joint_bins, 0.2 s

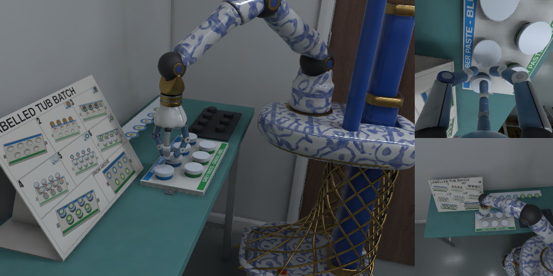R joints -47 48 -3 78 3 53 -112, 456 396 62, 1 1 -100, -91 42 0, 24, tips 0 -20 147, 17 10 146, -17 10 146. Torso joints 500. Base. Camera 192 1422 578, 14 -91 -40, -98 -18 6

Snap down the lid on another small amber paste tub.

138 118 133 150 123 116 106 47 128 128 128 128 128 128 128 128 128 128 128 128 128
